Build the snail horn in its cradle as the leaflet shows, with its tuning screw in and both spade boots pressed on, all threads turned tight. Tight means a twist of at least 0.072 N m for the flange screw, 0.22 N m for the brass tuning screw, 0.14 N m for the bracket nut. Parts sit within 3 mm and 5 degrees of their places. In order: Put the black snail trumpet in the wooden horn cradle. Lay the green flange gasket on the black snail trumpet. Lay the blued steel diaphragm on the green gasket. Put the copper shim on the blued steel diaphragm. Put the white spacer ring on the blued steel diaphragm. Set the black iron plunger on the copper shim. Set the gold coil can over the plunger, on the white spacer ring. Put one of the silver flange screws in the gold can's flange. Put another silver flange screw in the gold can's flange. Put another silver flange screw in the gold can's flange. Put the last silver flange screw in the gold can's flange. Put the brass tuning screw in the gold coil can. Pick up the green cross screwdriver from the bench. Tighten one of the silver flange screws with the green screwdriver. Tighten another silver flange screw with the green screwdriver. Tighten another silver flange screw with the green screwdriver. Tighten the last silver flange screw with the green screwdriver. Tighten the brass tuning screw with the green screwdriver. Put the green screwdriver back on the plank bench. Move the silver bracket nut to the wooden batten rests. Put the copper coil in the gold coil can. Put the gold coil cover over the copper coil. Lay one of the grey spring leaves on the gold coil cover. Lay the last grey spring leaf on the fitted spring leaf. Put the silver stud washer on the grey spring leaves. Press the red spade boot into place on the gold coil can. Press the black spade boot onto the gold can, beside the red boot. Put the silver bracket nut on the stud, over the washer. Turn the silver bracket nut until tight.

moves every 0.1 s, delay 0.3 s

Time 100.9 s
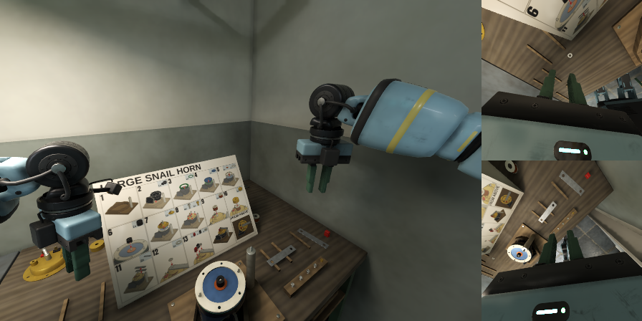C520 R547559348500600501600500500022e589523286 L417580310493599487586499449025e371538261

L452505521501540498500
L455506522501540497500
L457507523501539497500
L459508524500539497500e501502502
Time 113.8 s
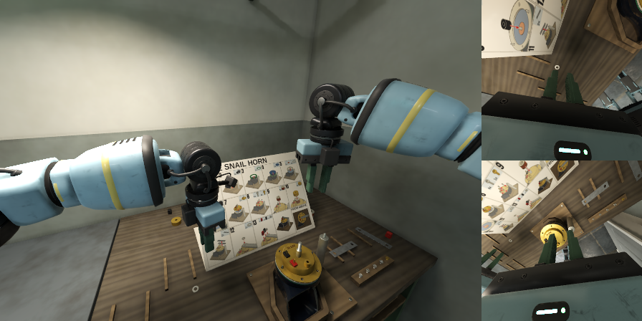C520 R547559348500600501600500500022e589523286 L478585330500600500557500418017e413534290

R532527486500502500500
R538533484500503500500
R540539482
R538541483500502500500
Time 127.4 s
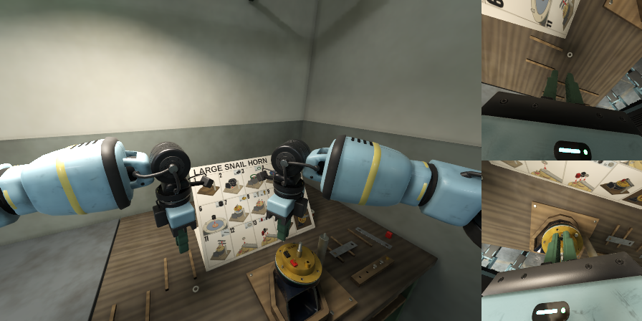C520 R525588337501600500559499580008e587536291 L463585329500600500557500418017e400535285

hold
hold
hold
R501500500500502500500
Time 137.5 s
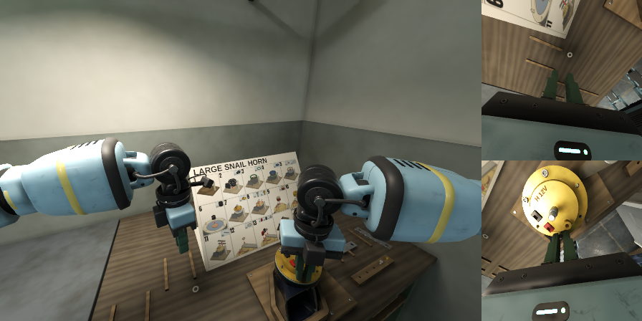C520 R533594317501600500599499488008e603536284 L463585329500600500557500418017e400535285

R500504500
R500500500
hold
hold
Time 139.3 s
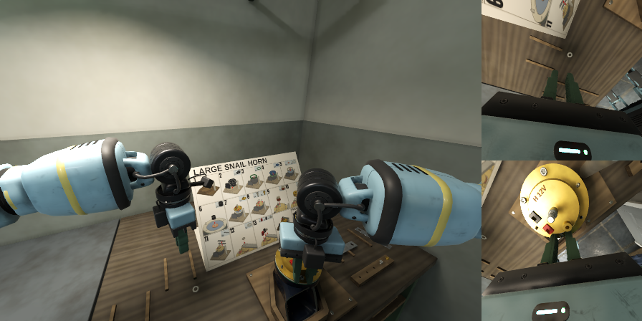C520 R533596317500600500599500488016e603537284 L463585329500600500557500418017e400535285

R545487516
R557494521500499500500
R562500522e527506480
R561503522500499500500e524507481
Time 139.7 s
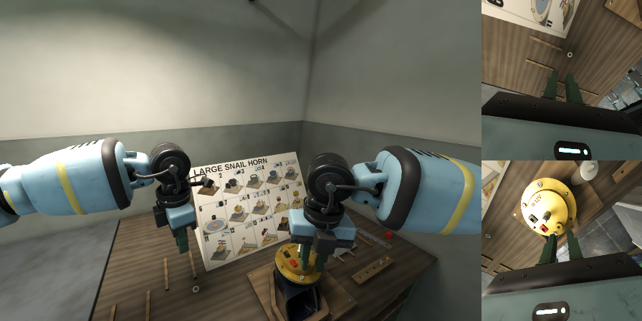C520 R539588319500600500599500488021e607535281 L463585329501600500557500418017e400535285

R560505522500499500500e519507484
R560508522500499500500
R560513521500499500500
R557518520
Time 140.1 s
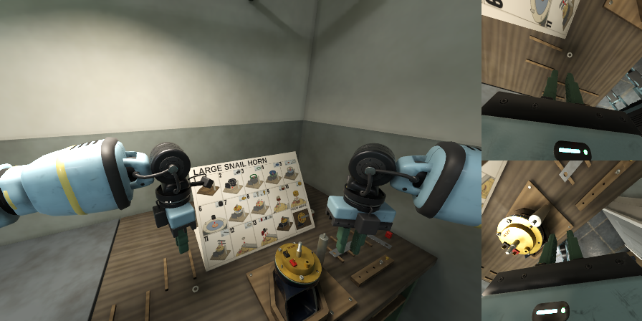C520 R565587328500600500599500489021e618538273 L463585329500600500557500418017e400535285

R548527517
R537532513500499499500
R522530509
R508523504501499500500
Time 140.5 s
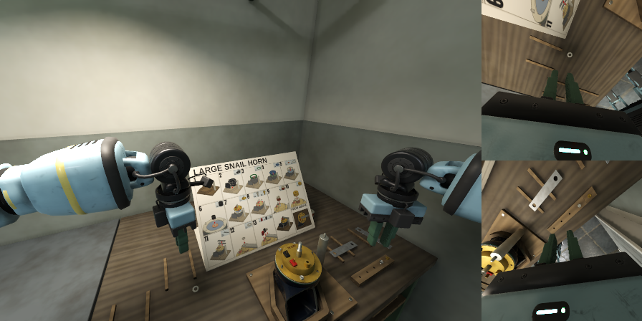C520 R590592337499600499600501490021e624542268 L463585329500600500557500418017e400535285

R501513501
R500504500
hold
hold
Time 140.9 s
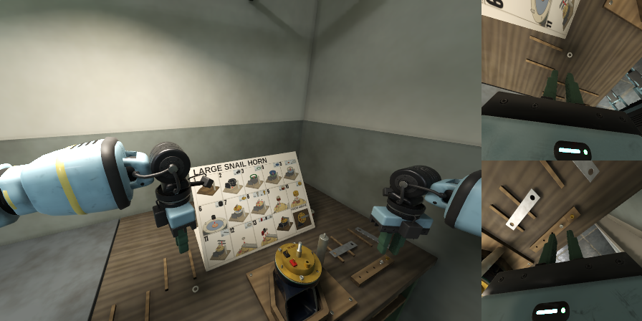C520 R601604341499600499600501492021e625547268 L463585329500600500557500418017e400535285

R499508500
R499515500e499502502
R500519500500501500500
R500517501
R500513500
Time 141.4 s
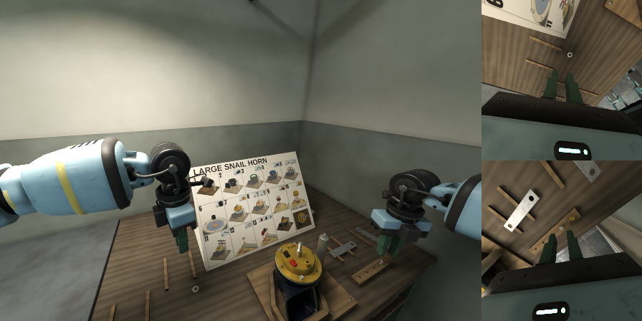C520 R601606341499600500600501492021e625548268 L463585329500600500557500418017e400535285

R500507500
hold
hold
R500500500500500500486
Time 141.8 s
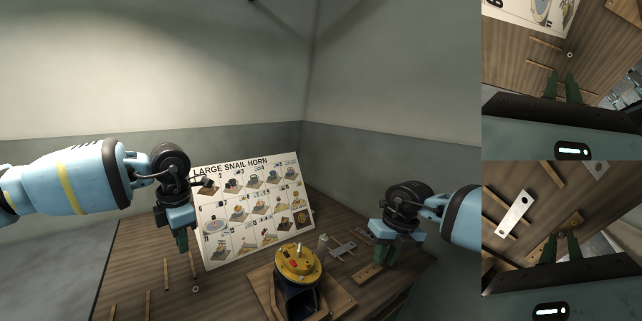C520 R601614341500600500600500491021e625550268 L463585329500600500557500418017e400535285

hold
hold
hold
hold
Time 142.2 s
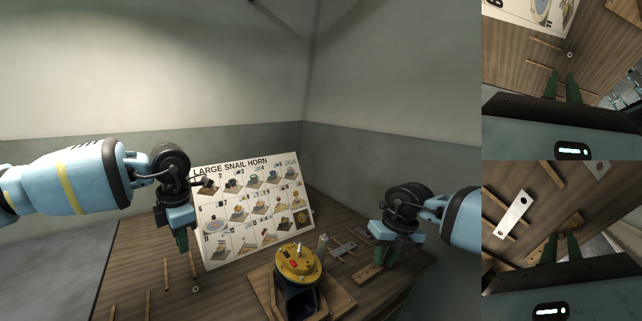C520 R601615341500600500600500491013e625551268 L463585329500600500557500418017e400535285

R499500500500500500497
hold
R500500500
hold
R500498500
R500491500
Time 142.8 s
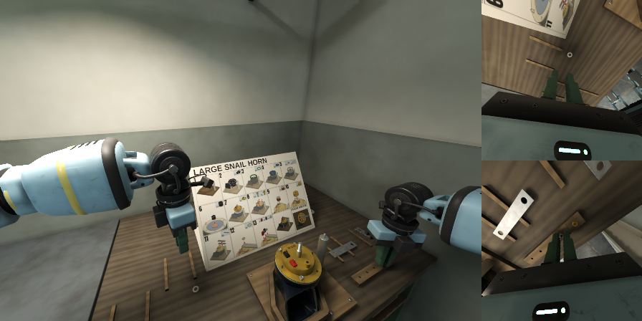C520 R601615341500600500600500491008e625551268 L463585329500600500557500418017e400535285

R499482500500499500500
R495470498500493500500
R488460495500486499500
R474460491500480499500
R459468486500476500500
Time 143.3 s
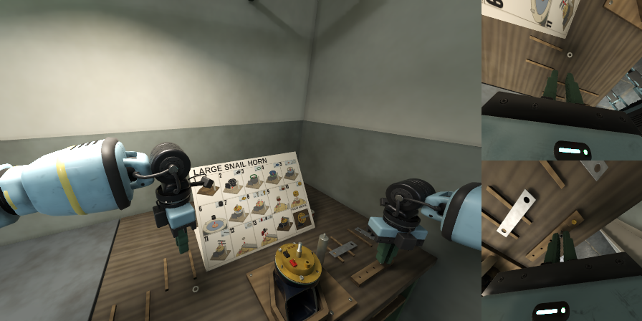C520 R601611341500600500600500491008e625549268 L463585329500600500557500418017e400535285

R449477483500475500500e493487505
R447485481500475500500e491488507
R445490481499475500500
R445493481499475500500
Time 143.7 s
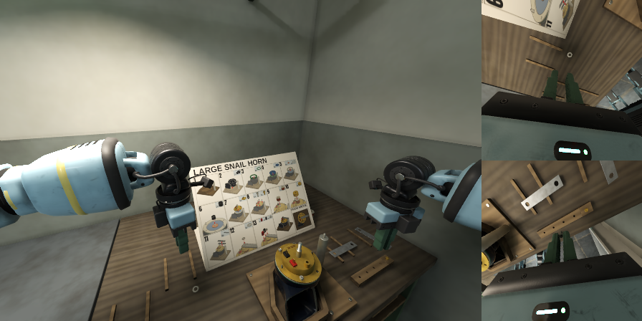C520 R590595337500600500598500519008e624544268 L463585329500600500557500418017e400535285

R443494481500474500500
R445498480500475500500
R452500483500479500500e479495516
R463503488500483501500e482496513
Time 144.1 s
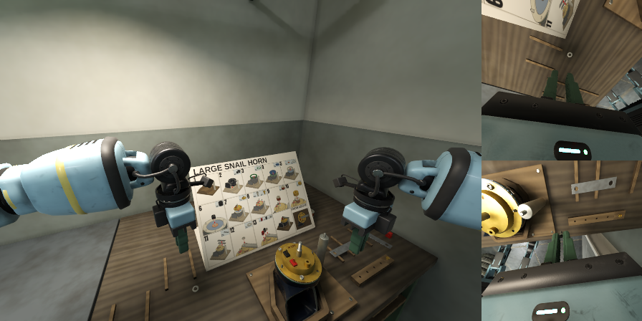C520 R566589329500600500584500554008e619539273 L463584329500600500557500418017e400535285

R480506494500491501500
R494508498
R500506499499500500500
hold
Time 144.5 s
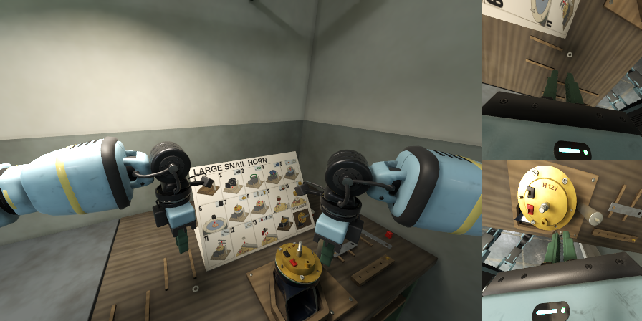C520 R546589322501600501562499578008e610538280 L463585329500600500557500418017e400535285

hold
hold
R501502501
R501504501500500501500
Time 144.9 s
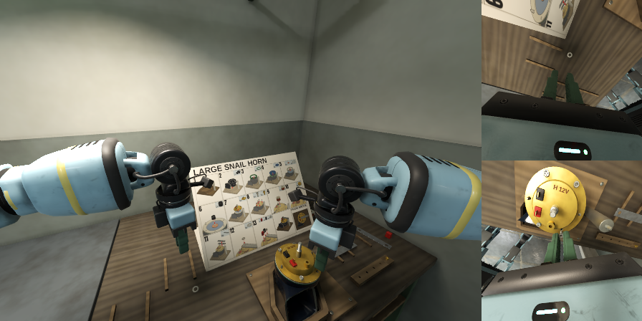C520 R544591321500600500560500580008e609539280 L463585329500600500557500418017e400535285

R500505501
R500504500
R500503500
R500503500
